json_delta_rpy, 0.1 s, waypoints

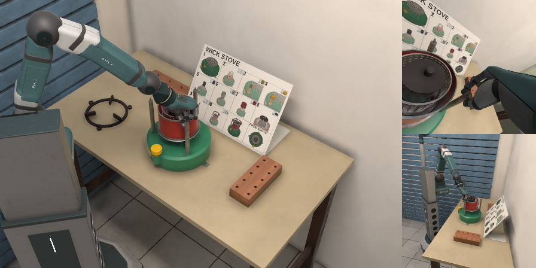R 88 -503 235, 0 -3 -100, 3 -100 3, 0, tips 6 37 125, 25 56 125, 7 44 69. Base. Camera -1178 -327 1427, 70 -13 -70, -18 -98 0

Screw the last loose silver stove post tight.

{"arm": {"position": {"x": 0.3, "y": -0.1, "z": 0.7}, "rotation": {"roll": -0.1, "pitch": 0.2, "yaw": 0.5}, "grip": 0.05, "thumb": {"thumb_x": 0.1, "thumb_y": -5.3, "thumb_z": -0.2}, "index": {"index_x": -0.5, "index_y": 5.5, "index_z": -0.2}, "middle": {"middle_x": 0.0, "middle_y": -0.1, "middle_z": 0.0}}}
